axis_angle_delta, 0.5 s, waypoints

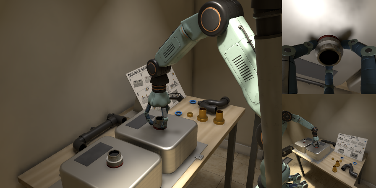R 467 -60 149, 1 1 -100, -8 100 1, 52, tips 0 -35 146, 30 18 147, -27 16 146. Base. Camera -203 742 725, 64 -66 -39, -73 -68 -5

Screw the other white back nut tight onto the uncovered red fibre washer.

position: 0.1 -0.3 -0.1; rotation: 0.00 0.00 -1.00 55.9; gripper: 3.5; thumb: 0.0 3.2 -1.5; index: -3.8 -2.3 -2.4; middle: 3.7 -2.2 -2.5
base: 0.0 0.0 0.0
